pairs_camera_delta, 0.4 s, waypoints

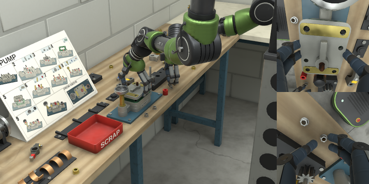R 142 -49 1679, 4 90 43, 29 40 -87, 20, tips 0 -19 145, 12 18 146, -12 18 146. L -14 -10 1525, 3 88 47, -85 -22 47, 75, tips 0 46 145, 12 -46 147, -12 -46 147. Base. Camera 1578, -3 -88 -47

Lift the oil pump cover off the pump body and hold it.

R: position x=+0 y=+0 z=+0 grip=+1 thumb thumb_x=+0 thumb_y=+0 thumb_z=+0 index index_x=+0 index_y=+1 index_z=+0 middle middle_x=+0 middle_y=+0 middle_z=+0 | L: position x=-5 y=-60 z=-38 rotation rx=+0.0 ry=-0.6 rz=-0.6 grip=-12 thumb thumb_x=+0 thumb_y=-12 thumb_z=-1 index index_x=+0 index_y=+9 index_z=+0 middle middle_x=+0 middle_y=+12 middle_z=+0 | base forward=+0 left=+0 turn_left=+0.0
